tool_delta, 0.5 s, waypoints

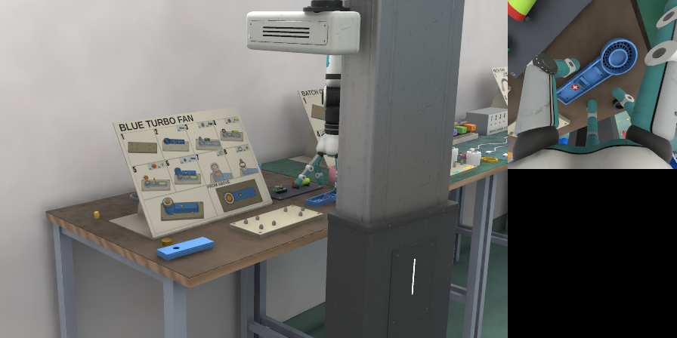R 235 470 1768, 0 100 0, 70 0 -72, 73, tips 0 -44 147, 113 -37 129, 26 37 147, -26 36 147, -113 -37 129. Base. Camera 518, 0 24 97, 100 -1 0

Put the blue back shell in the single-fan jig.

R500503529500500500480t500511500i500500500m494491500r507491500l500500500 B500500500
